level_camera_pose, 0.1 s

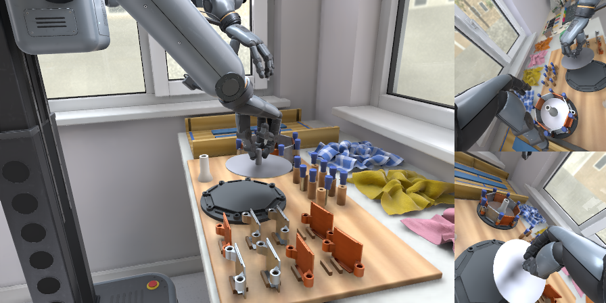R 54 223 620, 3 100 3, 78 -5 62, 3, tips 17 36 123, 24 54 125, 6 58 125, -14 43 57. L 51 93 923, 1 100 0, -81 1 59, 96, tips 17 13 122, 29 -106 123, 6 -107 125, -18 -107 121. Base. Camera 368, -1 34 94, 100 4 0
R513556405503600503578495562003t500500500i500500500m500500500r500500500 L513523481501600500419501559096t500500500i500500500m500500500r500500500 B500500500

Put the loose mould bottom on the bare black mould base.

R507562411503600503572495569000t501513496i499493498m500493497
